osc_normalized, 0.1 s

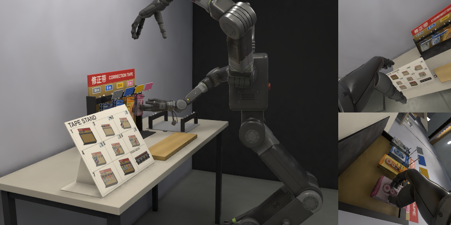R 615 -227 166, 99 -15 1, 15 98 13, 26, tips 15 25 124, 23 66 126, 6 65 125, -10 43 56, -22 42 51. L 370 365 567, 0 0 -100, -100 0 0, 96, tips 15 12 123, 21 -106 124, 4 -106 125, -13 -107 122, -28 -104 102. Base. Camera -78 1749 542, 26 -95 -19, -97 -26 -1

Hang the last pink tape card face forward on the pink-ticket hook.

[0.011, 0.004, 0.004, -0.006, -0.007, 0.003, 0.76, 0.000, 0.000, 0.000, 0.000, 0.000, 0.000, 0.000, 0.000, 0.000, 0.000, 0.000, 0.000, 0.000, 0.000, 0.000, 0.000, 0.000, 0.000, 0.000, 0.000, 0.000, -1.00, 0.000, 0.000, 0.000, 0.000, 0.000, 0.000, 0.000, 0.000, 0.000, 0.000, 0.000, 0.000, 0.000, 0.000, 0.000, 0.000, 0.000, 0.000]
